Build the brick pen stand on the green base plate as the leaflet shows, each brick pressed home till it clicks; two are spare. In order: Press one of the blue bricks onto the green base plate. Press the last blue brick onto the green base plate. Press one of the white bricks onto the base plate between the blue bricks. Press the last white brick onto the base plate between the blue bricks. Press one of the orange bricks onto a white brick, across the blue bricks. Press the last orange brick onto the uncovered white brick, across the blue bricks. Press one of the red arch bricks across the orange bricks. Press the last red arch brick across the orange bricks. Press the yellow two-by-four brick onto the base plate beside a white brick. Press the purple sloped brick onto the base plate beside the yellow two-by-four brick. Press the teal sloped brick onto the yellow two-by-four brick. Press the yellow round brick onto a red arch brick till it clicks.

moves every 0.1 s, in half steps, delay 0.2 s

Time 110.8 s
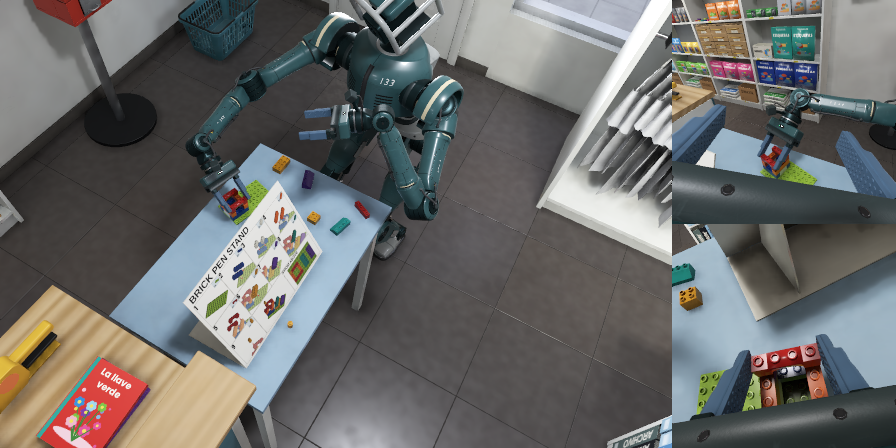C557 R444846485555562444429500430062e446816583 L491773501402520502509531595110e580822473

R502516499503500503500
R502514499
hold
R502510500
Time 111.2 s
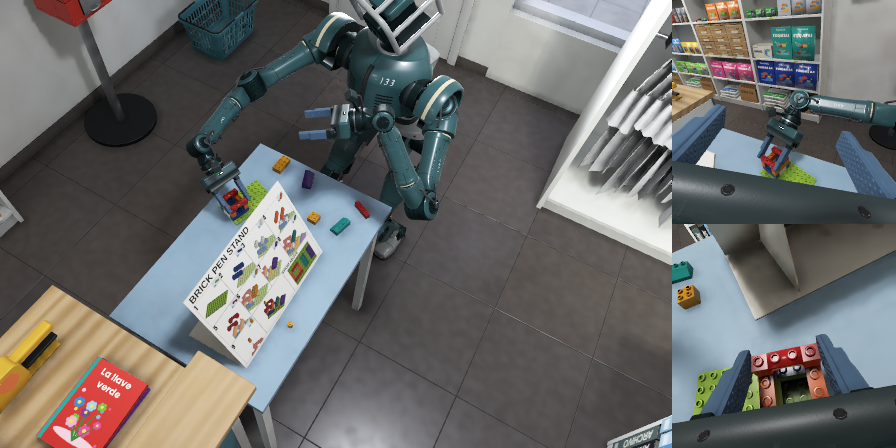C557 R444847484555562444429499430062e446816583 L491773501402520502509531595110e580822473

R500508500500500500500
R500504500
R500500502
R500500502500500500500
hold
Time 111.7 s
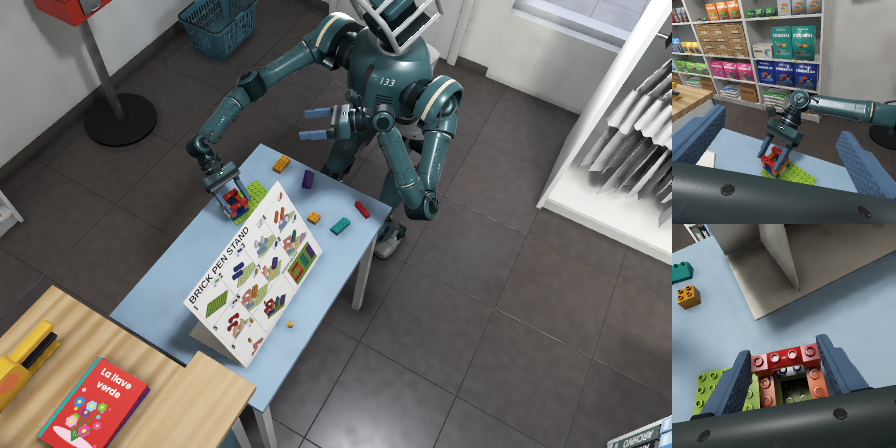C557 R444847484555562444429500430062e446816583 L491773501402520502509531595110e580822473

hold
R500500500500500500510
hold
hold
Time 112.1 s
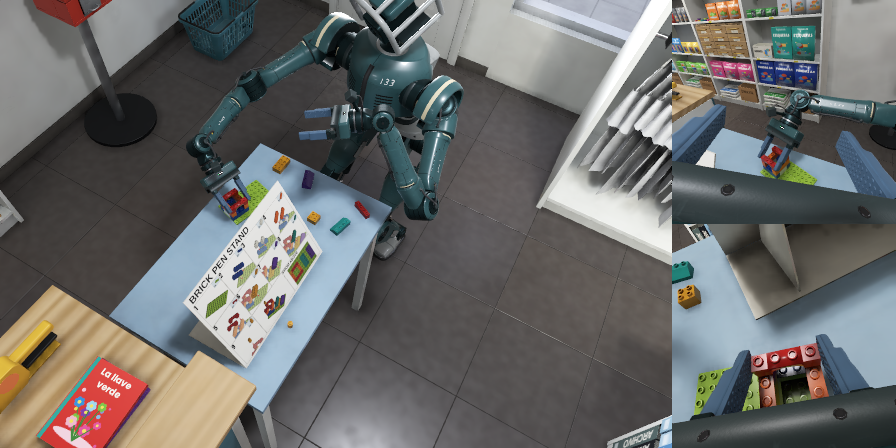C557 R444847485555562444429500430062e446816583 L491773501402520502509531595110e580822473

hold
R500486500
R501464502
R515452522501496502503
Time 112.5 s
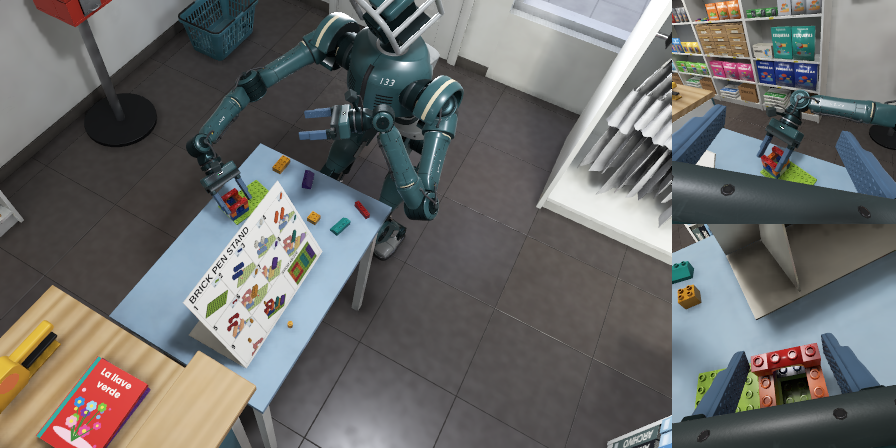C557 R444847485555562444429500430072e446816583 L491773501402520502509531595110e580822473

R536458554505490505500
R552478581508488508506
R558500592510486509500
R561516595510484509505
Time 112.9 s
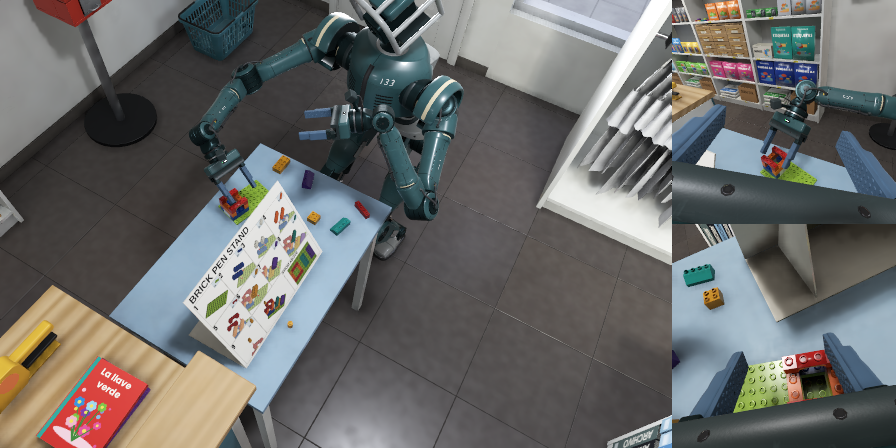C557 R449838492555565448432499427079e442814589 L491773501402520503509531595110e580822473

R561522595508484508500
R559526595508486508504
R557526594508486508500
R557528594508486508500
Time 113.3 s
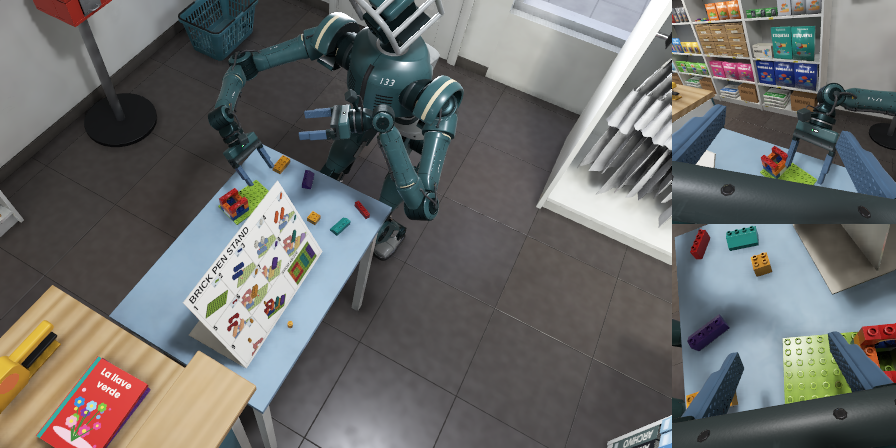C557 R461841512555572457439499421089e438816607 L491773501402520503509531595110e580822473

R556528590508486508500
R546524575507488506500
R529516550503492505500
R516510527501496502500
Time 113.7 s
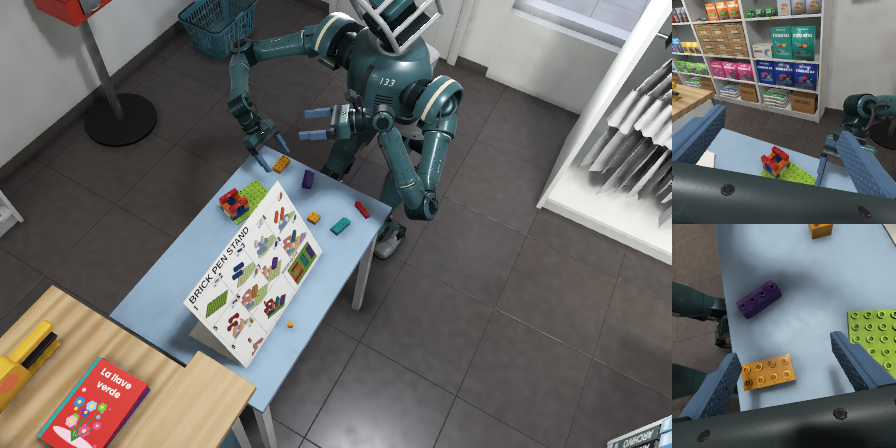C557 R472847531553578466447499415089e437816623 L491773501402520503509531595110e580822473

R507504512502498500500
hold
hold
hold
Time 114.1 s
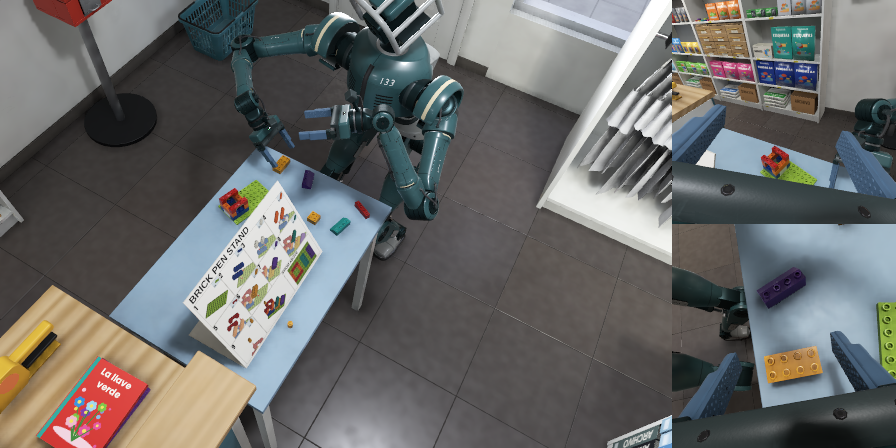C557 R475849537553579468449499414089e437816628 L491773501402520502509531595110e580822473

R496520499500500500493
R492538500500500500489
R492544500
R496534499
R498526500
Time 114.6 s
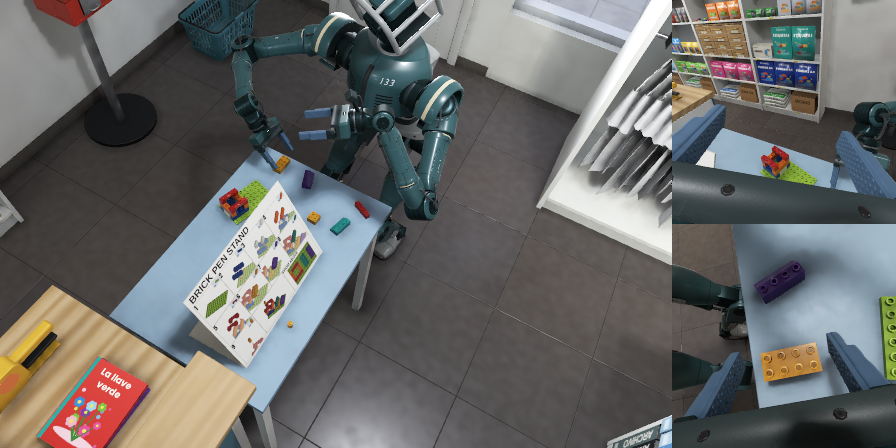C557 R474853537553579469449500414078e438817628 L491773501402520502509531595110e580822473

R500518500
R500510500
R500504500
hold
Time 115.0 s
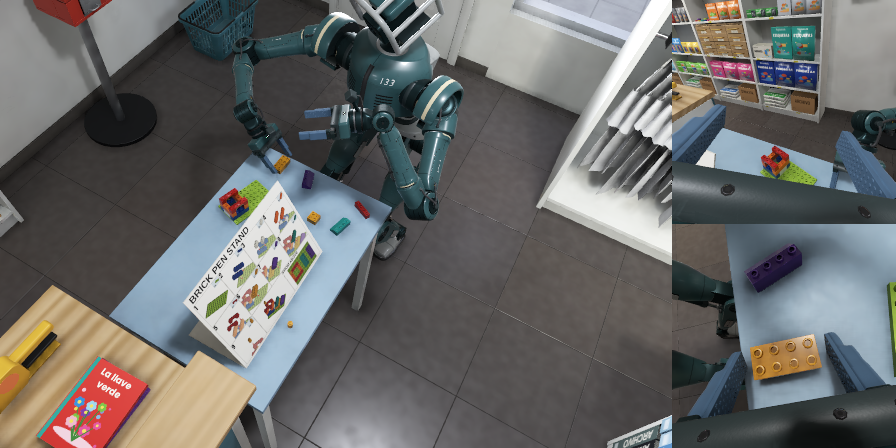C557 R474858537553579468449500414078e439819629 L491773501402520502509531595110e580822473

R500500500500500500476
hold
hold
hold
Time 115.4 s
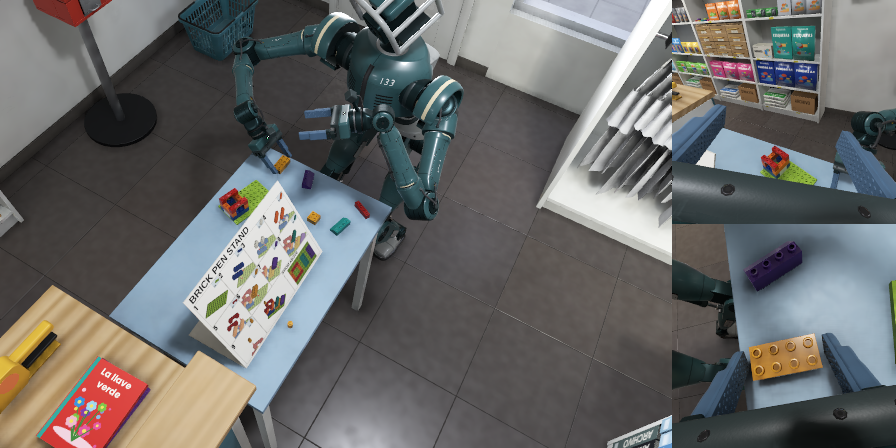C557 R474859537553579468449500414074e439819629 L491773501402520502509531595110e580822473

hold
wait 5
R499484498500504500500
R496468493500508500500e494482499
R492468484500520500500
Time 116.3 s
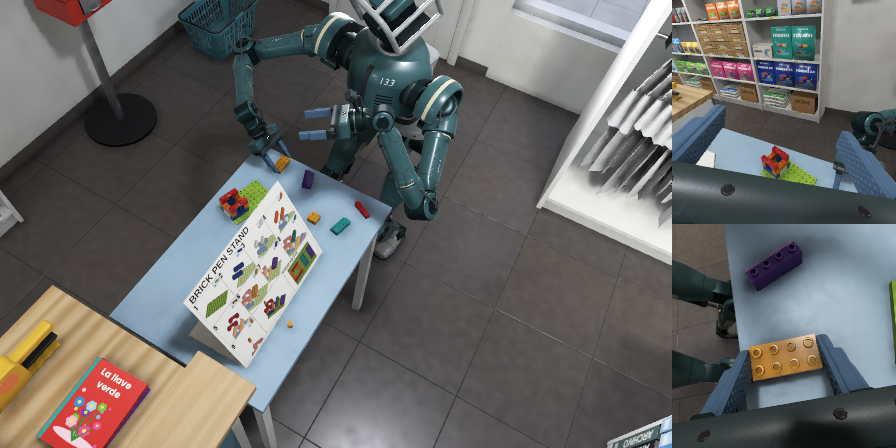C557 R474859537553579468449500414062e439819629 L491773501402520502509531595110e580822473

R487478476500532500500
R484486473500536500500
R482490471500536500500
R481492469500538500500
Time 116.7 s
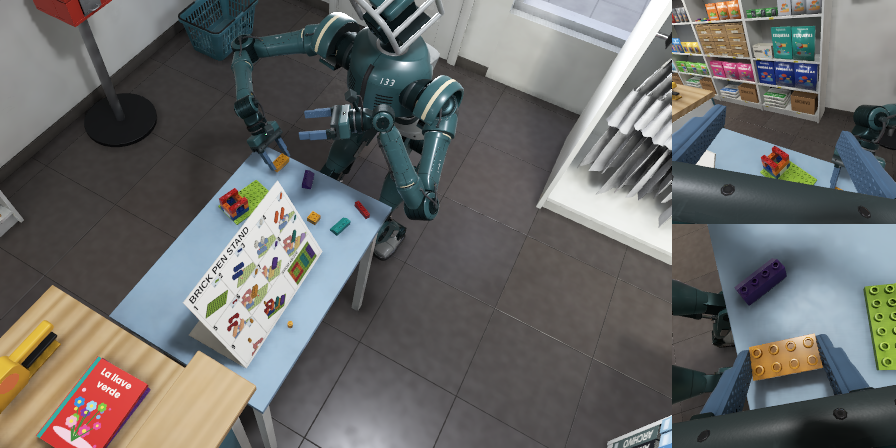C557 R472853533548579461438500422062e438817629 L491773501402520502509531595110e580822473

R481494469498538500500
R482494471498536500500
R482496471500538500500
R480496471500538500500
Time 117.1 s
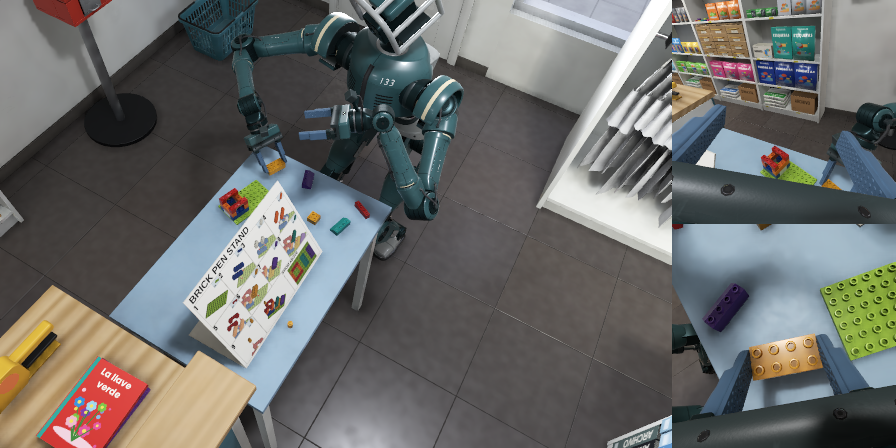C557 R468851527536579450419500442062e438816629 L491773501402520502509531595110e580822473

R478496470500538500500
R480496472500536500500
R482496473500538502500
R480494472500538502500
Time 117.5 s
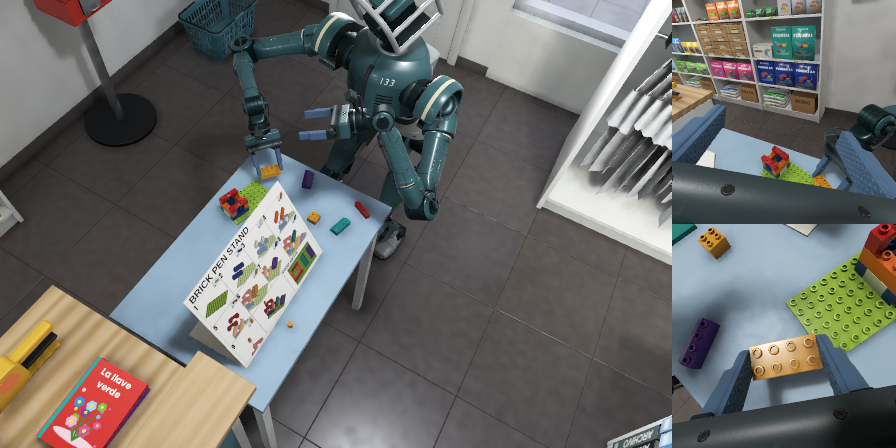C557 R464850521521578442406500466062e437816626 L491773501402520502509531595110e580822473

R480494472500538500500
R479496474500538500500
R479496474500538500500
R479496474500536500500e501500461
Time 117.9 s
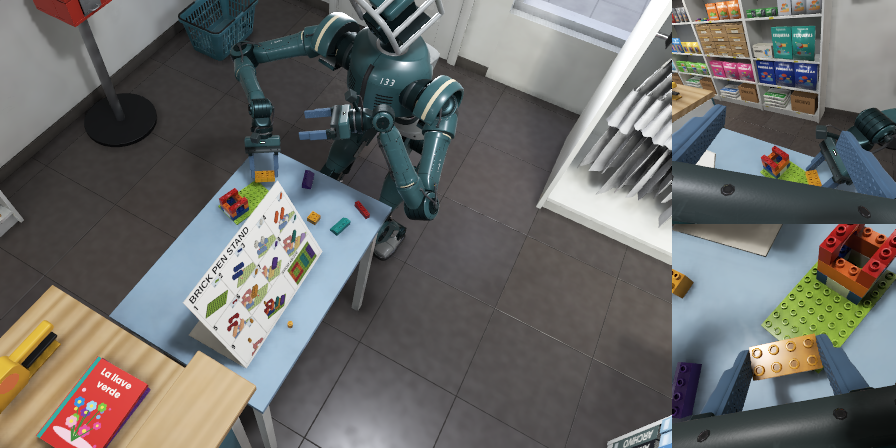C557 R460849515504578438400500493062e437818620 L491773501402520502509531595110e580822473

R479496474500536500500
R479496474500538500500
R481498475500538500500
R481500475500536502500
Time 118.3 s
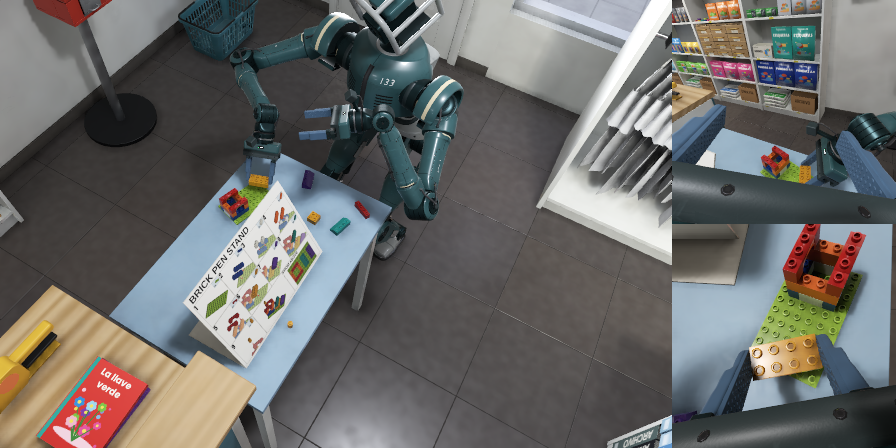C557 R456848509488578439402500520062e438819612 L491773501402520502509531595110e580822473

R481502477501536502500
R482504479502538500500
R482506479500538500500
R485514484500536500500
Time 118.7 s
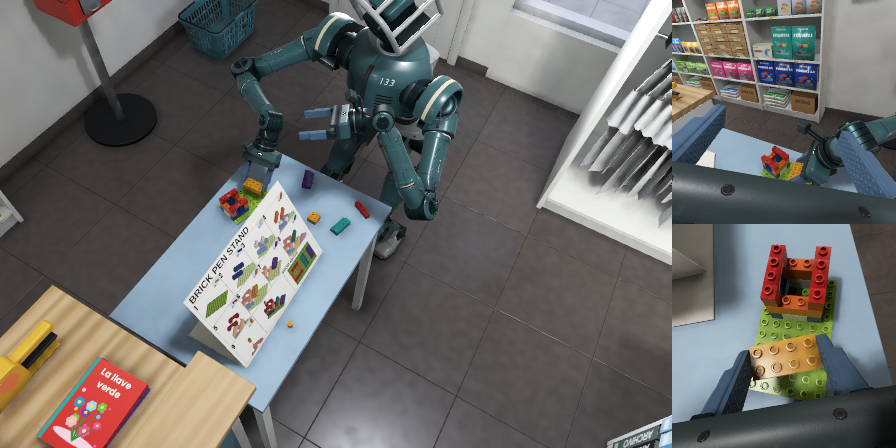C557 R452848504471578445411500546062e440820603 L491773501402520502509531595110e580822473

R488520489500532502500
R495524495500522502500
R498522500500510500500
R500514502500504500500
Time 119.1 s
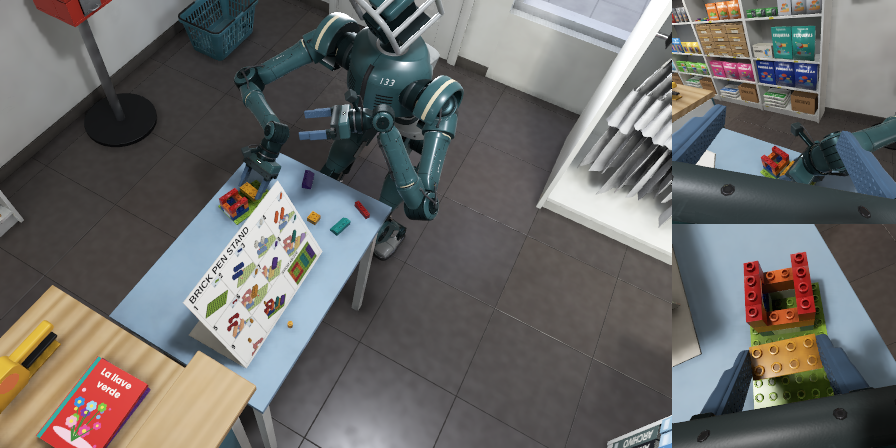C557 R449851500458578454426500567062e444823594 L491773501402520502509531595110e580822473

hold
hold
R500500500
hold
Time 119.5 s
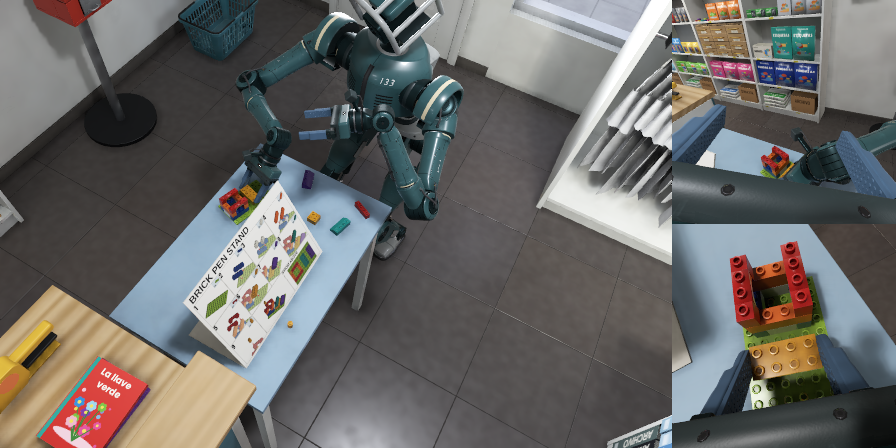C557 R448854500455578456430500571062e445824593 L491773501402520502509531595110e580822473

R498504500
R498506501
R498506501
hold
hold
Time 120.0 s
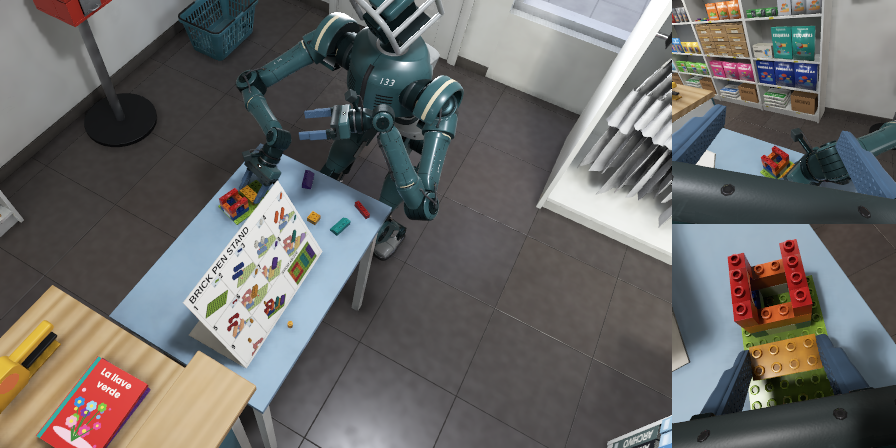C557 R448855500456578456430500571062e445824593 L491773501402520502509531595110e580822473

hold
R500500500
R500502500
hold
R500502500
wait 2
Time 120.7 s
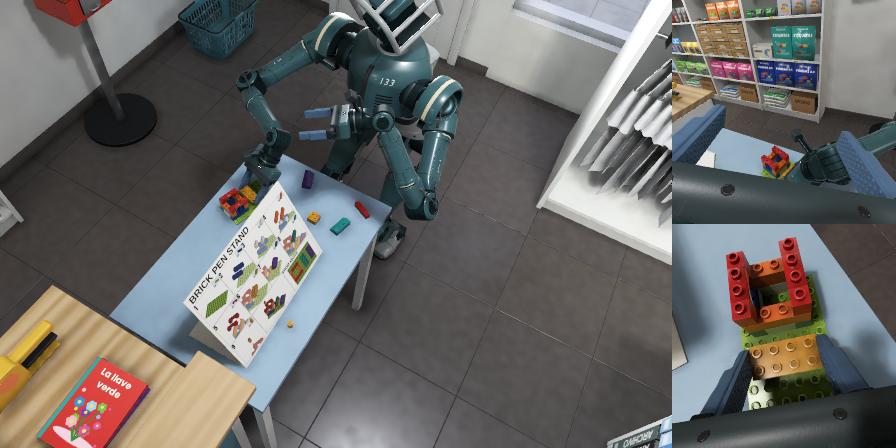C557 R448856500456578456430500571062e445825593 L491773501402520502509531595110e580822473

R502498500
R502496500
hold
hold
hold
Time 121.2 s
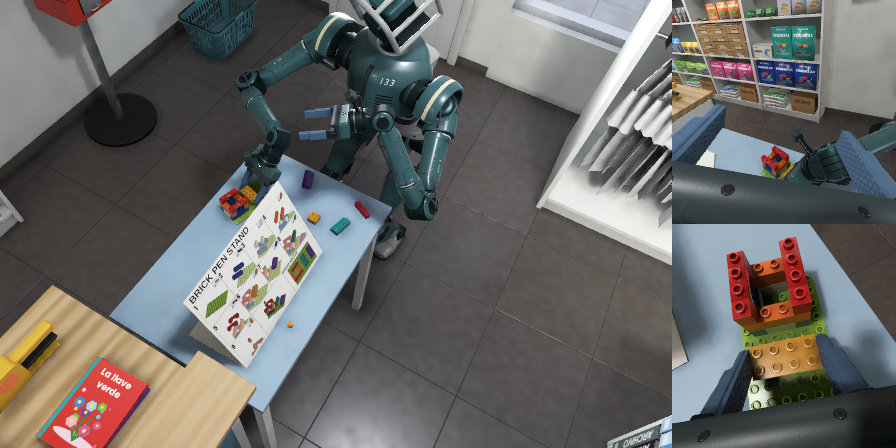C557 R448855500456578456430500571062e445825593 L491773501402520502509531595110e580822473

R500504500
R500506500
R500508500
R500506500
R498512500500500498500
R497522497
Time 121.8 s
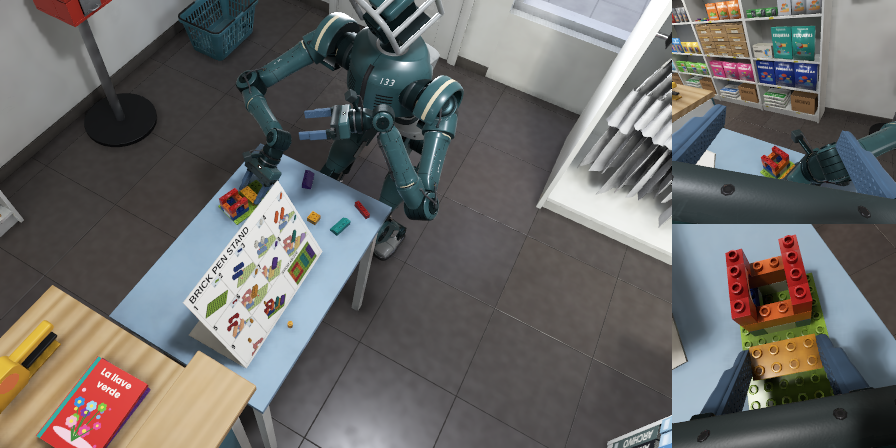C557 R448856500456578456430500571062e445825593 L491773501402520502509531595110e580822473

R497530497505500497500
R495536497
R494538499505500495500
R496532501
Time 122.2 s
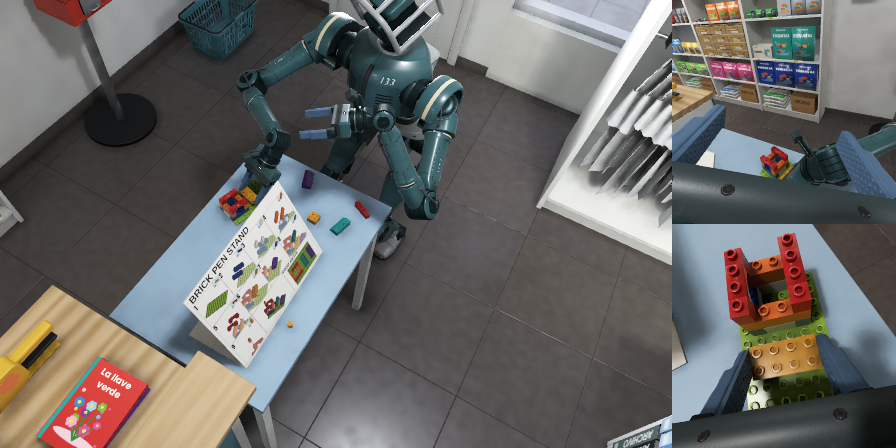C557 R448857500456578456430500571062e445825593 L492772501402520502509531595110e580822473

R498526501505500497500
R499518504502500499500
R501510504
R503502505502500500500
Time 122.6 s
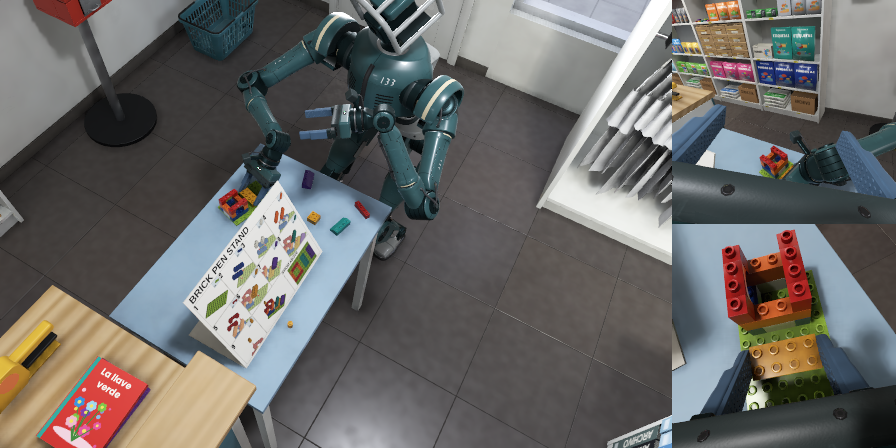C557 R448857500456578456430500571062e445826593 L492773501402520502509531595110e580822473

hold
R501500504
R500500502
hold
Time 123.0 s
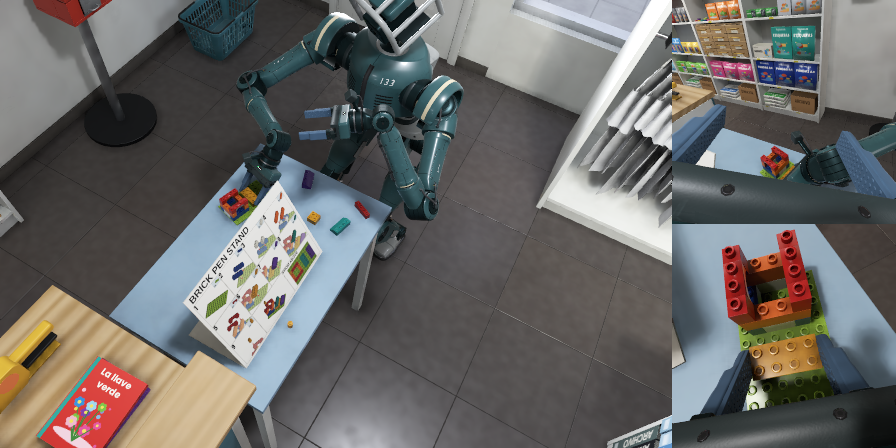C557 R448857500456578456430500571062e445826593 L491773501402520502509531595110e580822473

R500502500500500500510
hold
hold
hold
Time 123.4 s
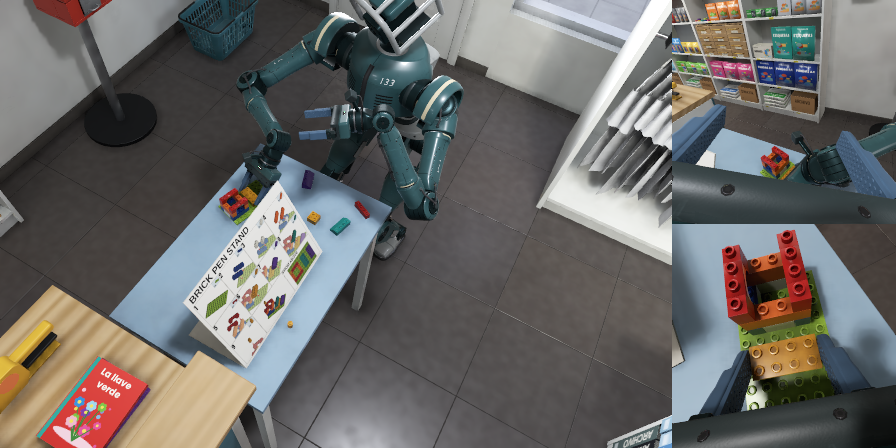C557 R448857500456578456430500571069e445826594 L491773501402520502509531595110e580822473

R500496500 L500504500
R497476503 L502524507501500494500
R489456510500498500500 L503548515503502486497
R468452531498494501500 L505576524507502479500
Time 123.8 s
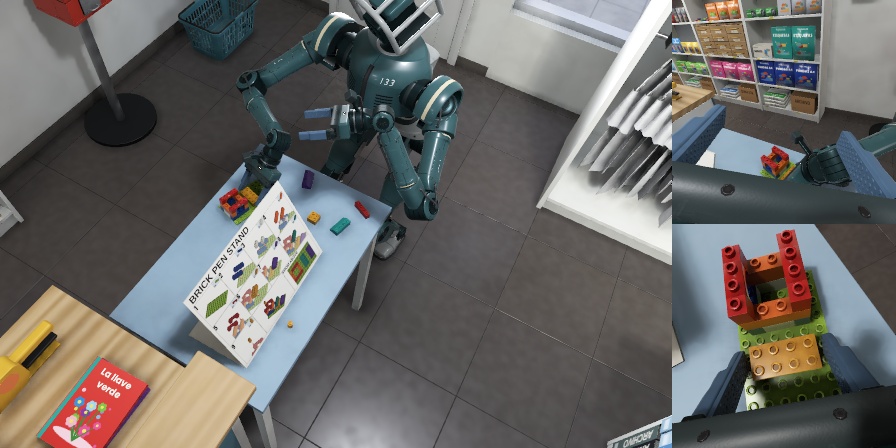C557 R448857500456578456430500571072e445825594 L491773501402521502509531595110e580822473

R446460555497488503500 L505598530509502473496
R430466567495484505500 L507608532509500471500
R427470571495482505500 L507608532509500469495
R429474571495482503500 L507606532508500469500
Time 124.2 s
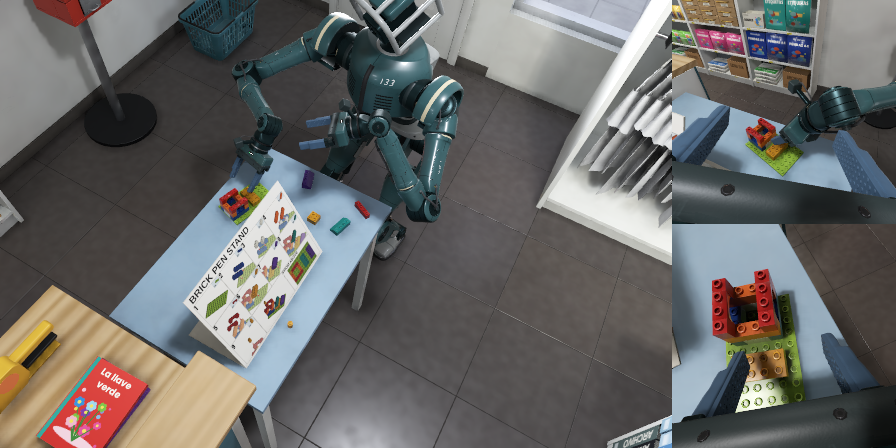C557 R442848507457577453426500568072e441821602 L492788505406533505514525596103e582827474

R429472571495484503500e492464611 L508608533508500469496
R429472571493484502500e499458605 L508608533507498471500
R430472569493484504500 L509606531507498471496
R430474569495484505500 L508608533508498469500
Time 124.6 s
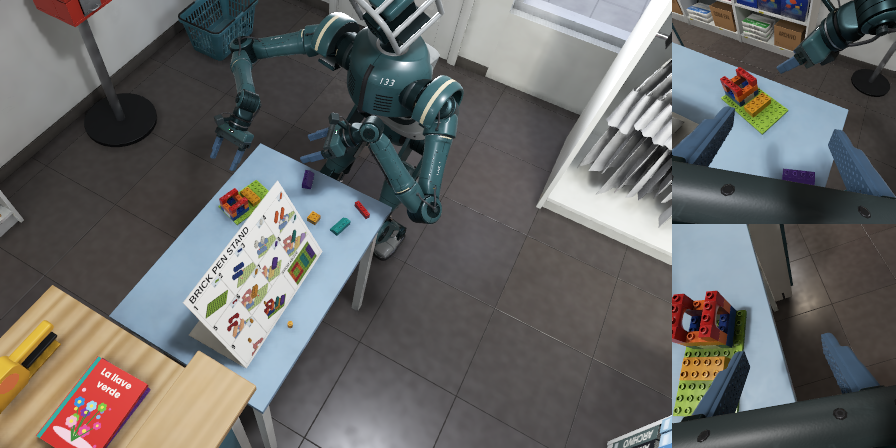C557 R425841523462574444418500557072e437815625 L494813513417555508518514597094e584833477

R437476563495484503500 L509604531507496471500
R454482546496488501500 L509600529505496472500
R470488530498494501500 L508592527504496474500
R487496513 L507568520503496480500
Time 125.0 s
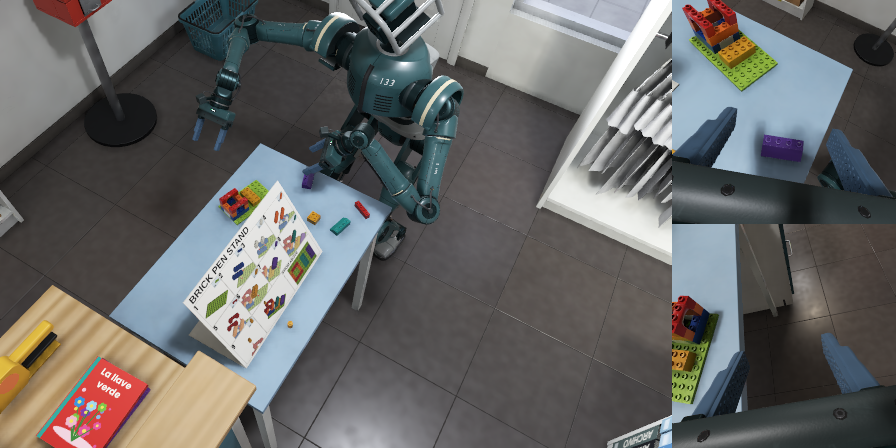C557 R411836537467570437411500546072e439807644 L496836520430571509517504598090e585840481

L505538512503498488500
R500502500500500500500 L503516505
hold
R500500500
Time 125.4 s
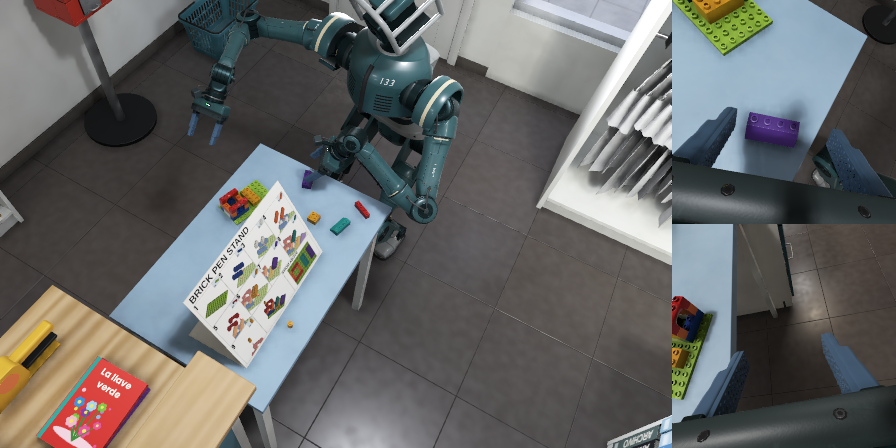C557 R408835540468570436411500545072e440805648 L497849524439579510516500599090e585844485

hold
L499502498498500500491
L492520492
L487536487500500500488
L490542489
L495536495
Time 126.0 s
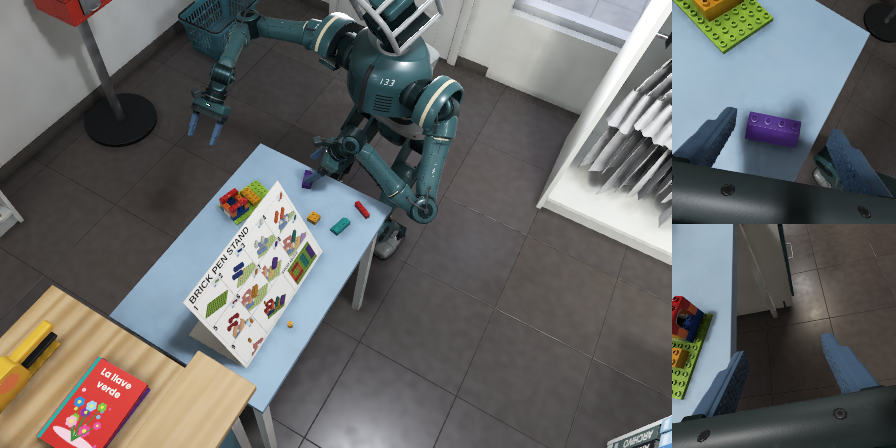C557 R408835540468570436411500545072e440805648 L496850523439579509516501599090e585844485

L498528500
L500522500
L500512500
hold
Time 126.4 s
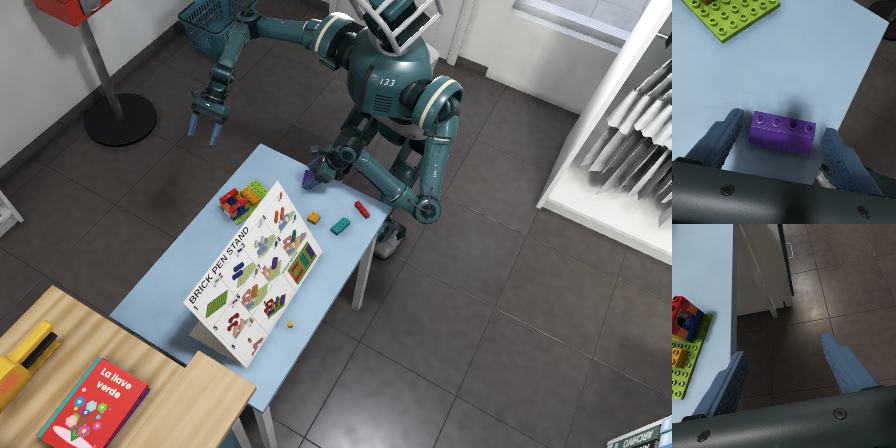C557 R408835540468570436411500545072e440805648 L495858522439579510516500599078e589847487

hold
L500500500500500500476
hold
hold
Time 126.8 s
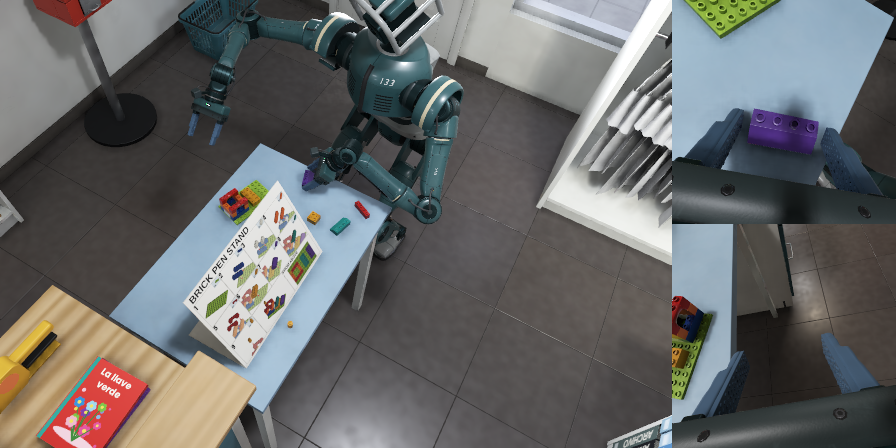C557 R408835540468570436411500545072e440805648 L495860522439579510516500599078e590847487

hold
hold
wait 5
L500480500500498500500
L499460498500492500500
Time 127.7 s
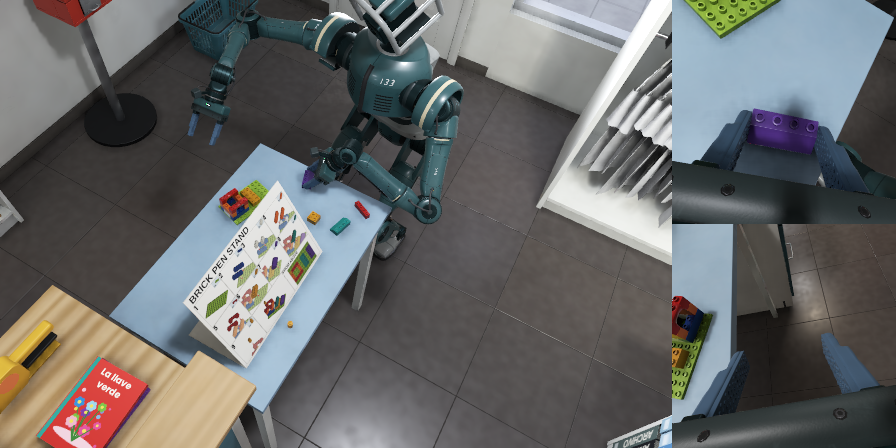C557 R408835540468570436411500545072e440805648 L495860522439579510516500599062e590847487

L487444495500482500500
L475442492500470500500
L460446488500466500500
L448458483500464500500e421474510
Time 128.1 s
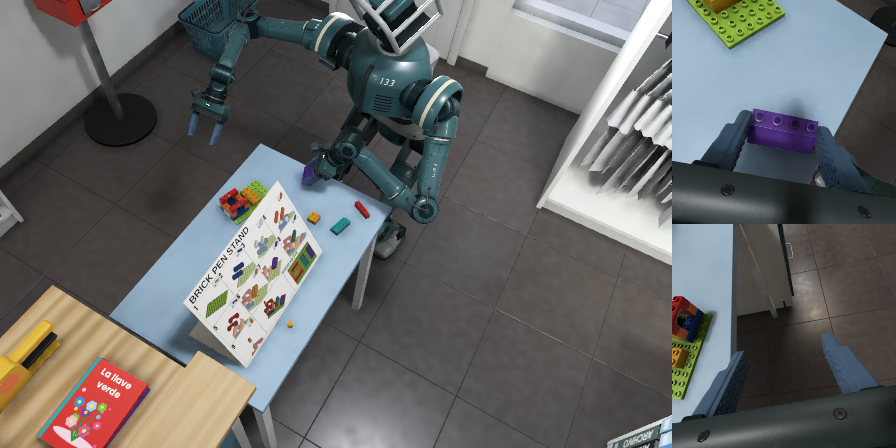C557 R408835540468570436411500545072e440805648 L494853521439579506509500600062e585846486

L441472482500464500500e426458499
L436482483500464500500e432444492
L434490482500464500500e436438493
L432494482500464500500e439438498
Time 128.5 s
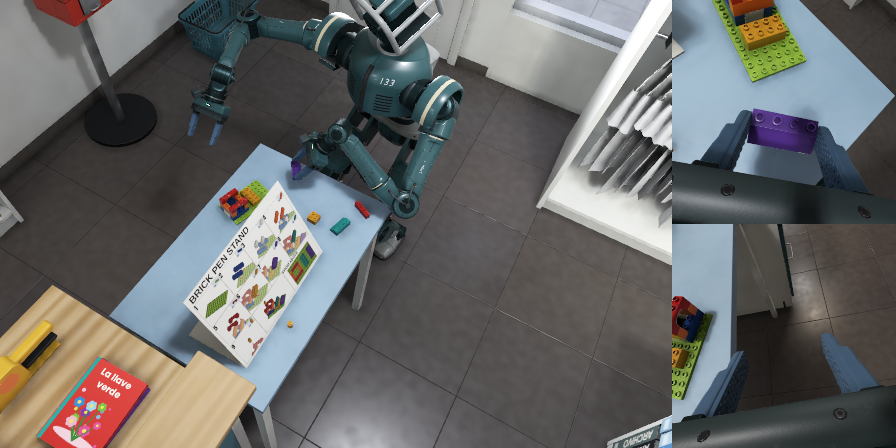C557 R408835540468570436411500545072e440805648 L484843518439579490483500599062e569840487

L432500482500464500500e439440504
L436504483500466500500e442442509
L438514483500466502500e445446515
L444526484500466502500e452456521
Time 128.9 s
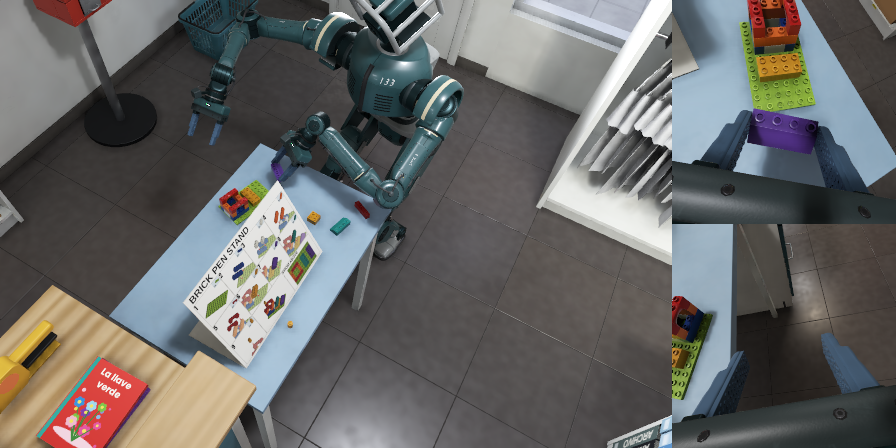C557 R408835540468570436411500545072e440805648 L469842513445579474458500591062e555827486

L460540486500466500500e459466523
L478546490500472500500e472482520
L491540496500484500500e487494511
L498528500500494500500e495496503
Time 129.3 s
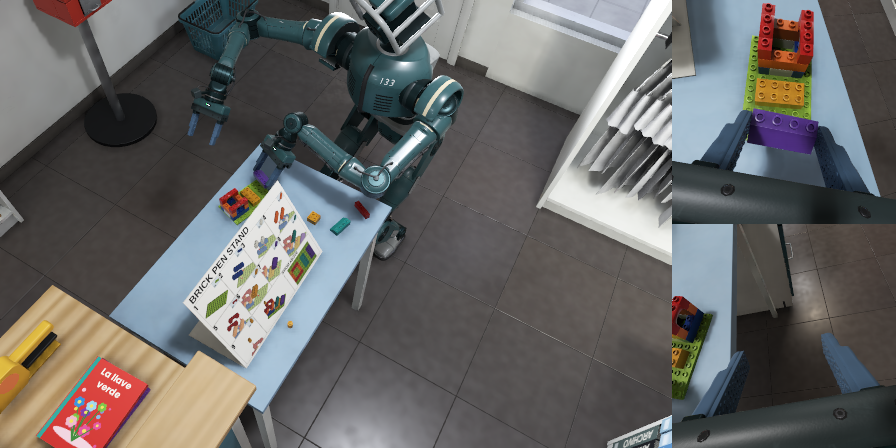C557 R408835540468570436411500545072e440805648 L458847510453579460436500577062e545817490

L500514500500498500500
R500500500
hold
hold
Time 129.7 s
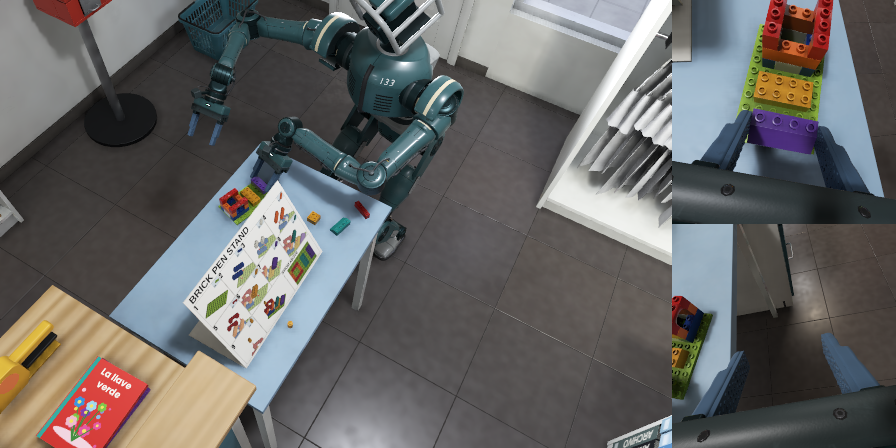C557 R408835540468570436411500545072e440805648 L457853509456579456430500571062e543816492

L503512497
L506520493
L504516493
L500504498
hold
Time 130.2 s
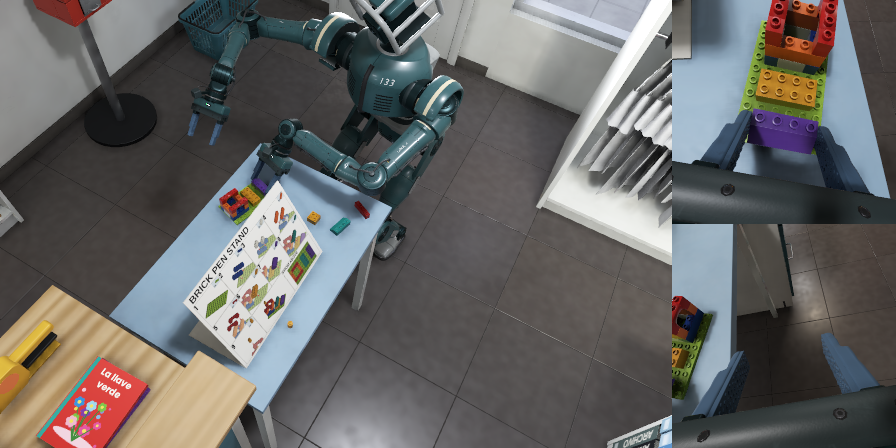C557 R408835540468570436411500545072e440805648 L457855508456579457430501571062e543817491

hold
L500502500
hold
L498502500
hold
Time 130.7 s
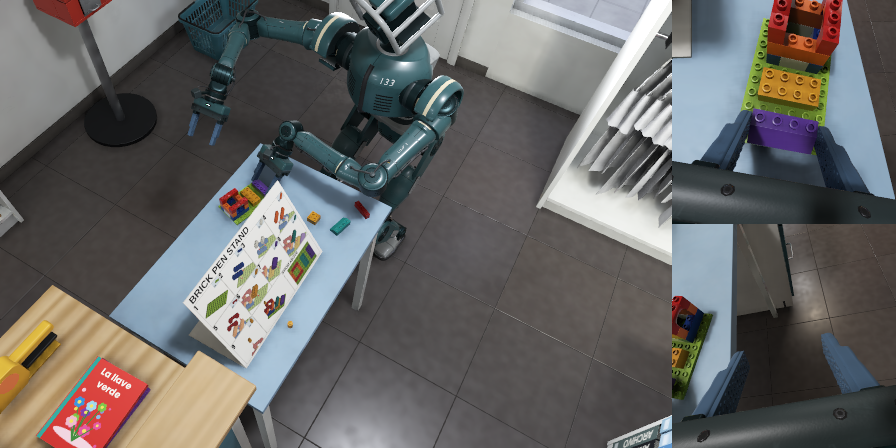C557 R408835540468570436411500545072e440805648 L458856508456579457430500571062e544818491

hold
hold
L500502500
L500504500
L500506500
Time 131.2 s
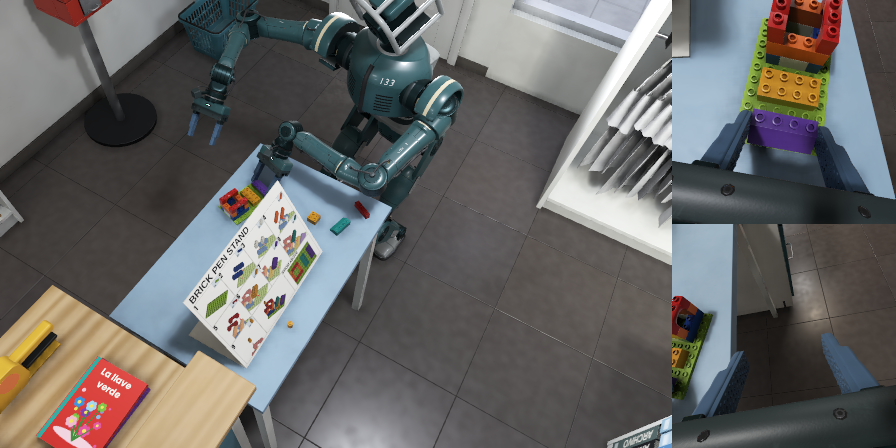C557 R408835540468570436411500545072e440805648 L457856508456579457430500571062e544818491

L500506500
L500514500502500499500
L499524498
L497532497505500497500
L495540495
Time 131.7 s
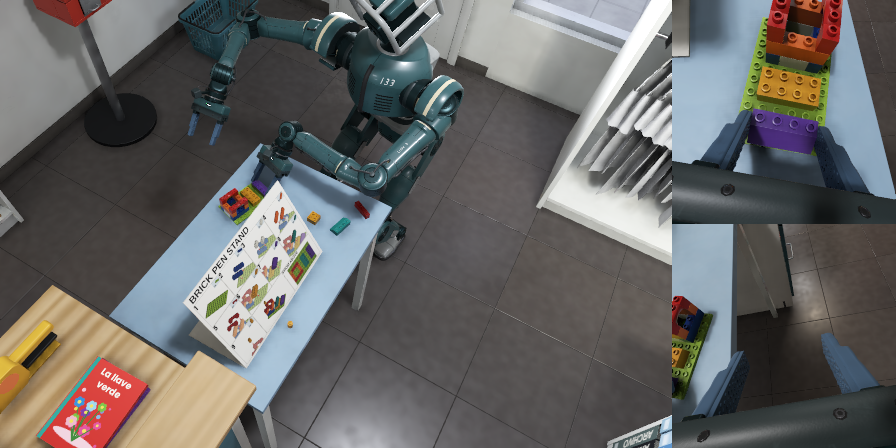C557 R408835540468569436411500545072e440805648 L457857508456579456430501571062e544818492

L495542495
L497540495505500495500
L499534496505500495500
L500528498
